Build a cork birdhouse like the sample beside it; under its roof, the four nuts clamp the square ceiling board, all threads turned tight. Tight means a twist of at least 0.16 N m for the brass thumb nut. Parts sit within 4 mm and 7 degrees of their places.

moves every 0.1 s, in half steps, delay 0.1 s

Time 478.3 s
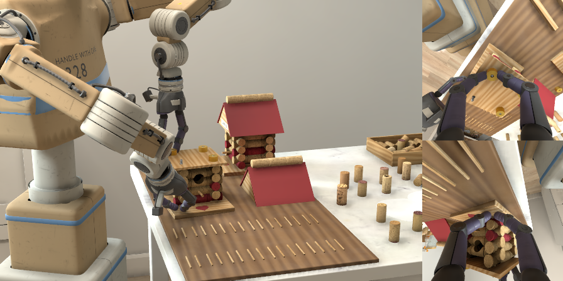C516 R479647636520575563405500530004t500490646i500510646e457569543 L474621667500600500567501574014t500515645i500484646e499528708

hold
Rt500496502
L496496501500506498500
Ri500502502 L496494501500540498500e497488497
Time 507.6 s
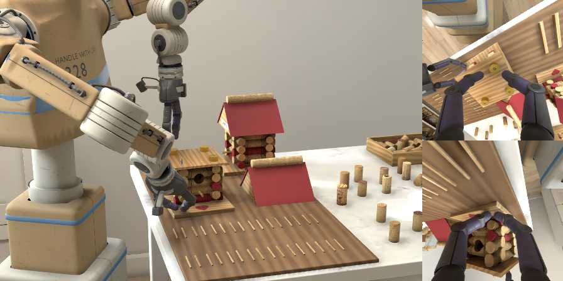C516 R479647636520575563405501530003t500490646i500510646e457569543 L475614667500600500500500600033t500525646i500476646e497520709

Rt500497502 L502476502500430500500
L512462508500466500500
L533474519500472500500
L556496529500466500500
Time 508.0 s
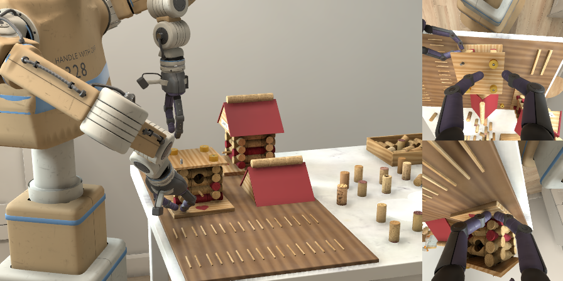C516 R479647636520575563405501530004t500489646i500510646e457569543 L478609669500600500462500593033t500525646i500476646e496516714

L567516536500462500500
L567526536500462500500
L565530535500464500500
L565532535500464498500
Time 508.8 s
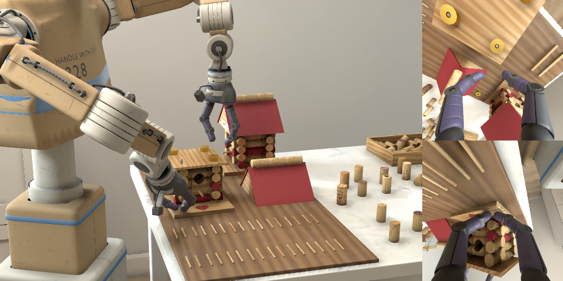C516 R479647636520575563405501530003t500490646i500510646e457569543 L508621684499600500418500558033t500525646i500476646e496528730

L565532535502462498500
L565530535500462498500
L565530535500462498500
L565530533500464498500
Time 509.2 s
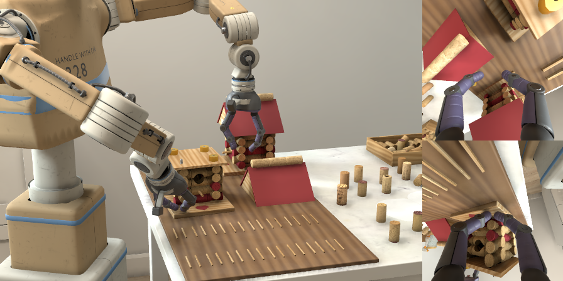C516 R479647636520575563405501530003t500490646i500510646e457569543 L522628692499600500405499532033t500525646i500476646e497533732

L565530533502462498500
L567530534502462498500
L562528531500464498500
L557528528500466498500
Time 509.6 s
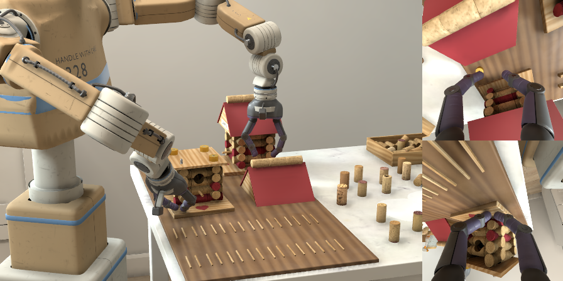C516 R479647636520575563405501530003t500490646i500510646e457569543 L537635699499600500400499505033t500525646i500476646e498540727

L539528518500476498500
L518524508502486498500
L505514503502494498500
hold
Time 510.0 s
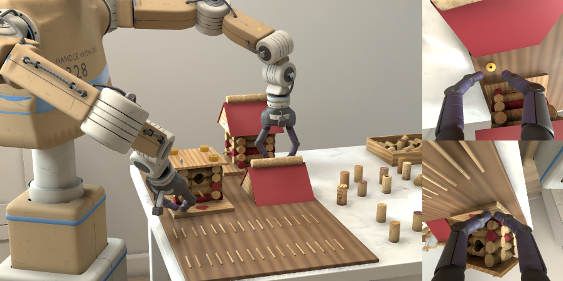C516 R479647636520575563405501530003t500490646i500510646e457569543 L543641702500600500400500492033t500525646i500476646e499545723

Rt500497502
L498496498
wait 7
L496496499
hold
hold
Rt500496501
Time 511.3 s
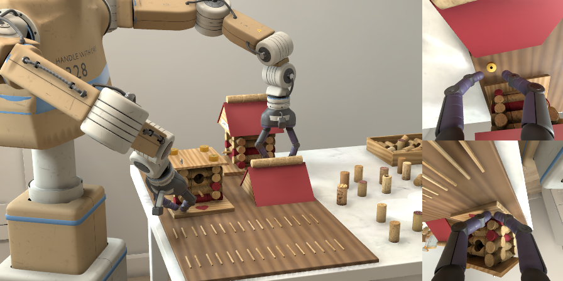C516 R479647636520575563405501530004t500490646i500510646e457569543 L543641702500600500400500492033t500525646i500476646e499545723

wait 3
Rt500497502
hold
Ri500501501
hold
hold
L500516500
L502536500
L502540500
L500534498
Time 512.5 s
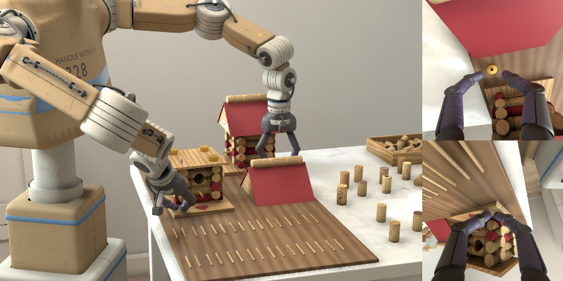C516 R479647636520575563405501530003t500489646i500510647e457569543 L544646702500600500400500492033t500525646i500476646e499550719

L498518498
L496504499
hold
hold
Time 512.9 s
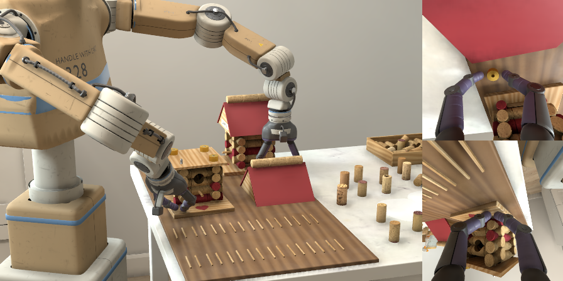C516 R479647636520575563405501530003t500489646i500510647e457569543 L544650702500600500400500492033t500525646i500476646e499552719

Lt500496500i500504500
hold
Lt500496500i500504500
Lt500496500i500504500
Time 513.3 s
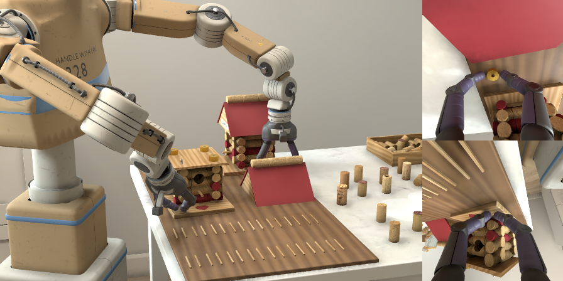C516 R479647636520575563405501530003t500489646i500510647e457569543 L544650702500600500400500492026t500521646i500479646e499552719

Lt500496500i500504500
Lt500496500i500504500
Lt500496500i500504500
Lt500501500i500501500
Lt500493498i500512496
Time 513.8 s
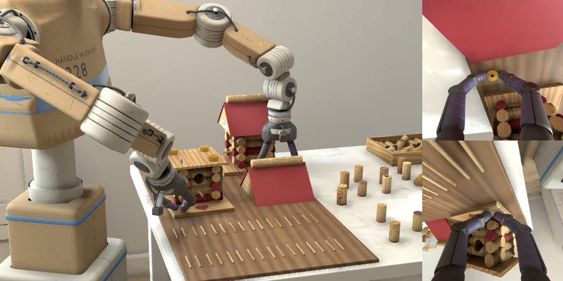C516 R479647636520575563405501530003t500489646i500510647e457569543 L544650702500600500400500492019t500518646i500482647e499552719

Lt500485494i500523490
L496494501t500479490i500530484
Ri500502501 L496474501i500528485
Rt500497502 L496448499t500479490i500529485
L493420497
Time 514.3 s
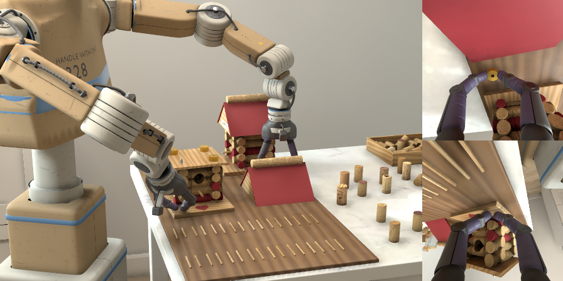C516 R479647636520575563405501530003t500490646i500510647e457569543 L544647702500600500400500492015t500516645i500484646e499548721

L490400492500506500500
L471398478500518500500t500480491
L448414460500530502500
L430442444500534502500
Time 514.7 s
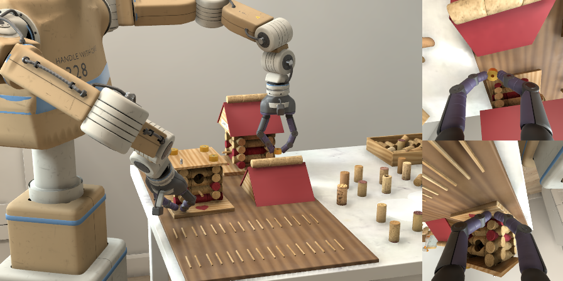C516 R479647636520575563405501530003t500490646i500510647e457569542 L540627699501600500400501501015t500516645i500484646e498536728

Ri500502500 L420464434500536502500e497466497
L415476431500536502500e498462484
L413480429498536502500e501470475
Ri500501500 L412480427498538502500
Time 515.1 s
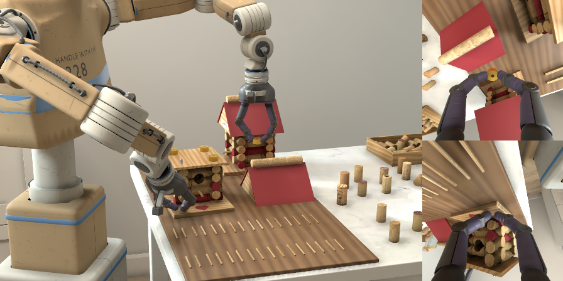C516 R479647636520575563405501530004t500490646i500511647e457569543 L523620685501600500404501527015t500516645i500484646e497529726

Ri500499500 L415478431500536502500
Rt500496501 L413478429500536502500
L415478429498536502500e500472443
L415478429498536502500e495464431
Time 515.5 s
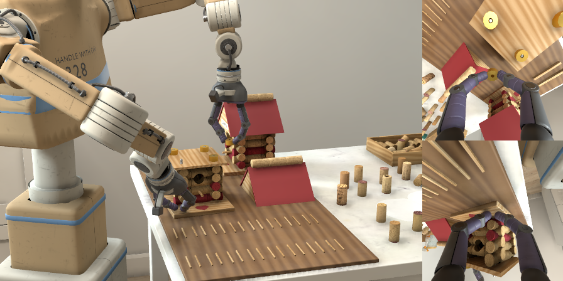C516 R479647636520575563405501530004t500490646i500511647e457569543 L505616670501600500415501552015t500516645i500484646e498524716

L415480431500534502500e494472428
L417482430500534500500
Rt500497501 L425490439500532500500
Ri500499500 L448508460498524502500
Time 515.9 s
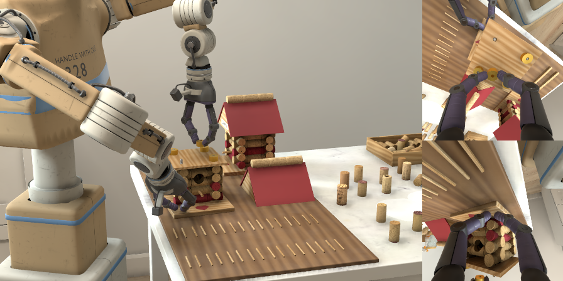C516 R479647636520575563405500530004t500489646i500510646e457569543 L488612655501600500431501572015t500516645i500484646e496520701

L473522481498514502500
Rt500498501 L490518494
hold
hold
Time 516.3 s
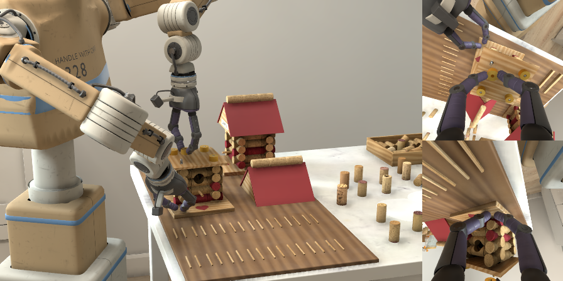C516 R479647636520575563405500530004t500489646i500510646e457569543 L483616651500600500438500578015t500516645i500484646e496522697

Rt500498502
hold
Rt500499502
L500498502
hold
Rt500497501i500501500
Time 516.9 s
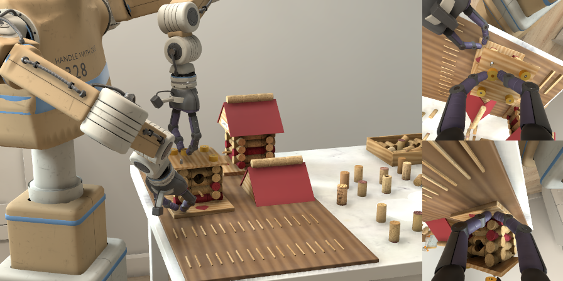C516 R479647636520575563405501530002t500490646i500509646e457569543 L483616651500600500437500578015t500516645i500484646e496522697

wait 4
Rt500497501
hold
hold
L488500492
L480504484
L484508485
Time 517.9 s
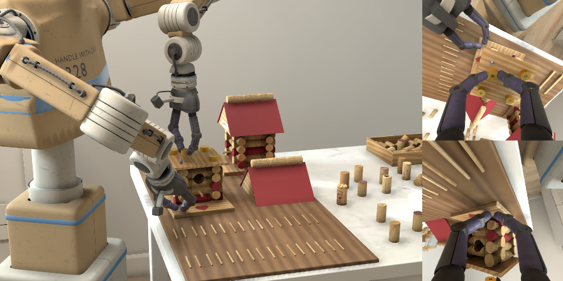C516 R479647636520575563405501530004t500490646i500510646e457569543 L482616650500600500437500578015t500516645i500484646e496523695

L492510493
L496510501
Ri500500501 L498508502
L498504500
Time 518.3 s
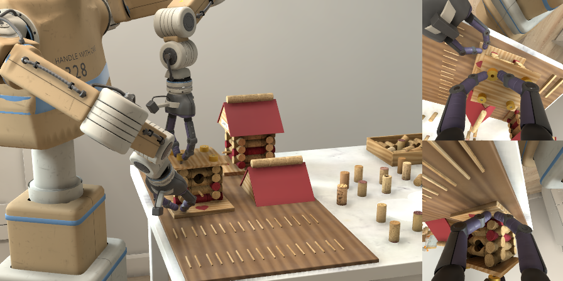C516 R479647636520575563405501530004t500490646i500510646e457569543 L480619649500600500437500578015t500516645i500484646e496525694

L498500500
hold
hold
L498500500
Ri500501501 L498502500
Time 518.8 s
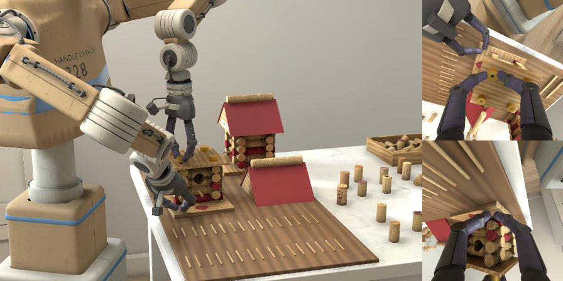C516 R479647636520575563405500530003t500489646i500509647e457569543 L481620649500600500437500578015t500516645i500484646e496525693

L498504502
Ri500502501 L498502502500508500500
Ri500502500 L498500502500546500500e498492498
L498500502500588500500
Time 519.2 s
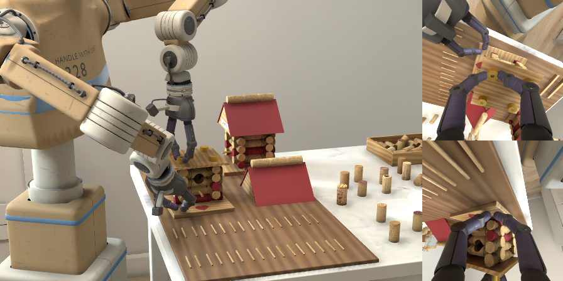C516 R479647636520575563405500530003t500489646i500509647e457569543 L481620649500600500449500586015t500516645i500484646e496525693

L498500500500608500500
Rt500498502 L498500500500612500500e494486493
Ri500502501 L498500500500612498500
L498500500500614498500
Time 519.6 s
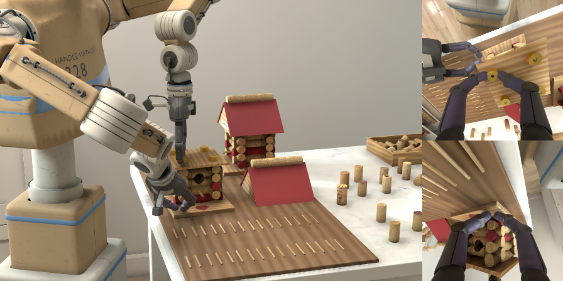C516 R479647636520575563405501530004t500490646i500510647e457569543 L481620649500600500526500596015t500516645i500484646e495522692

Ri500501500 L498500500500612500500e495486495
L498500500500614500500
Rt500497501i500499500 L498500500500614500500
Ri500499500 L498500500500612500500e492486492
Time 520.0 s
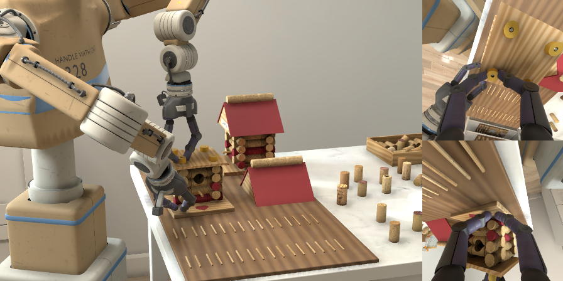C516 R479647636520575563405501530004t500490646i500511647e457569543 L481620649500600500588500547015t500516645i500484646e494519691

L498500500500616500500
Rt500497501 L498500500500616500500
L498500500500612500500e492486490
L498500500500612500500
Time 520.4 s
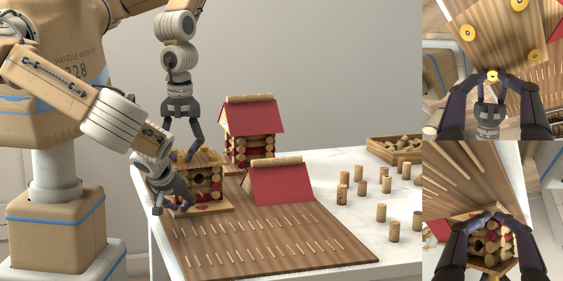C516 R479647636520575563405501530004t500490646i500510647e457569543 L481620649500600500594500467015t500516645i500484646e492515689

L496500501500616500500
L496500501500612500500e490486490
L496500501500614500500
L496500501500614500500
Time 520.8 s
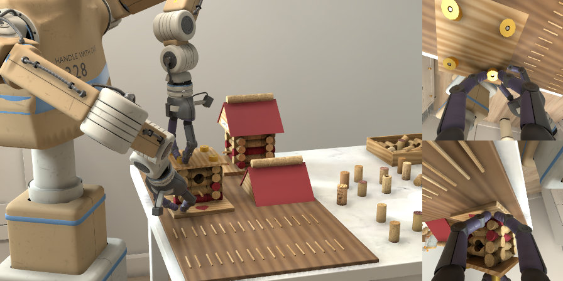C516 R479647636520575563405500530004t500489646i500510647e457569543 L481620649500600501540501408015t500516645i500484646e490512687

L496502501498614500500e490486490
L496502501498612500500
L496500501500614500500
L496500501500612500500
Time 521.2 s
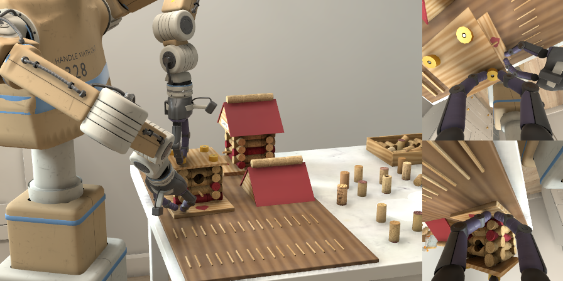C516 R479647636520575563405500530004t500489646i500510647e457569543 L481620648500600500458500409015t500516645i500484646e487509685

L497502503500612500500e502504500
L497502503500614500500
L497500503500614500500
L497500503500612500500e502506500
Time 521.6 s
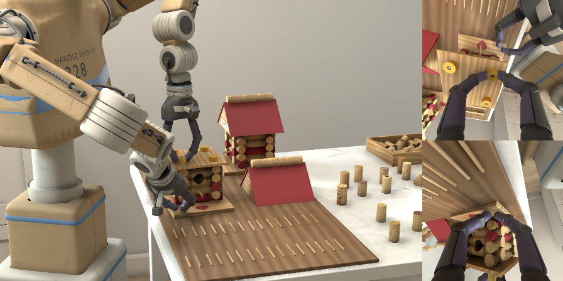C516 R479647636520575563405500530004t500489646i500510647e457569543 L481620648500600500405500468015t500516645i500484646e486508684

L498502502500614500500
L498502502500604500500
L498500502500568500500
L498500502500526500500
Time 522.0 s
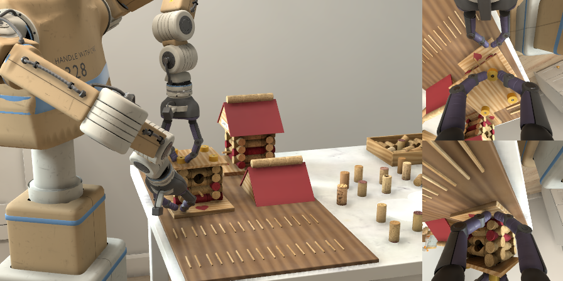C516 R479647636520575563405501530004t500489646i500510647e457569543 L481620648500600500407500537015t500516645i500484646e486507684

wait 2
Lt500489496i500516494
L498498502t500501500i500501500
L500498502500496500500t500502500i500498500
L500498502500486500500t500504500i500496500
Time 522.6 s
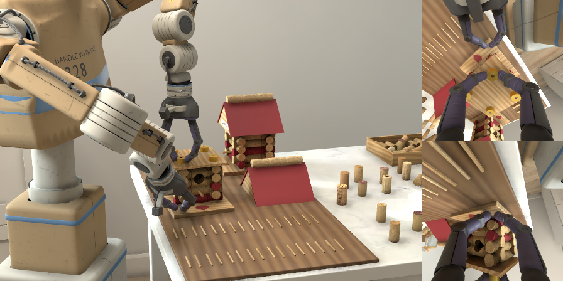C516 R479647636520575563405500530004t500489646i500510647e457569543 L481620648500600499407500538018t500518646i500483646e486507684

L498500502500448500500
L498498500500412500500
L498498500500392500500t500501500i500498500
Rt500498502 L498498500500388500500t500502500i500498500
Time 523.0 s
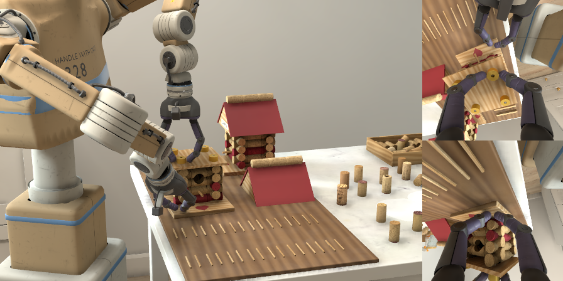C516 R479647636520575563405500530004t500489646i500510647e457569543 L481620649500600500401500483024t500521645i500480646e488510686

L498498500500390500500e510512506
L498498500500390500500
L498498502500392500500
L498498502500388500500i500499500
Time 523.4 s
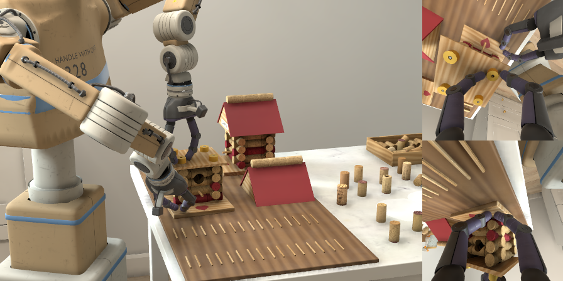C516 R479647636520575563405501530003t500490646i500510647e457569543 L481620649500600500444500417027t500522645i500478646e490513688

Rt500497501 L498498500500388500500t500501501
L496498501500390500500e508514507
Rt500496501 L498498500500388500500
L498498502500388500500
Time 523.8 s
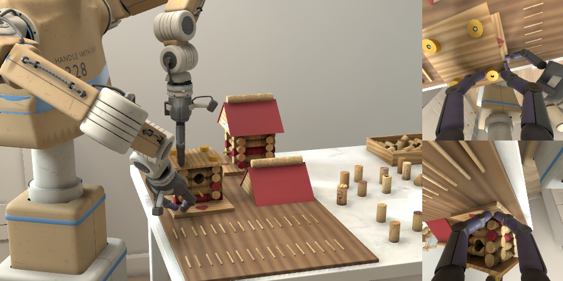C516 R479647636520575563405501530003t500490646i500510647e457569543 L481620649500600500524500403029t500523646i500478646e492516690

L498498500500390500500e507514505
L498498500500390500500
L498498500500388500500
L498498500500388500500
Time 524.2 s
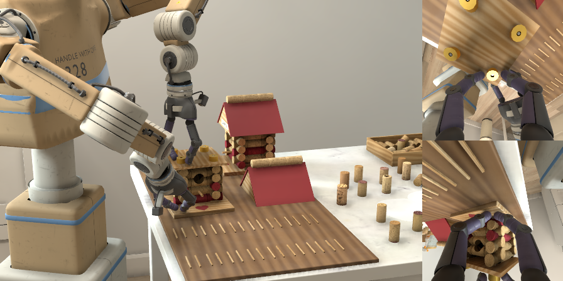C516 R479647636520575563405501530003t500490646i500510646e457569543 L481620649500600500587500451029t500523646i500478646e494519691

L498498500500392500500e505514505
L498498502500388500500
Ri500501500 L498498502500390502500
L498498500500388502500e505514505
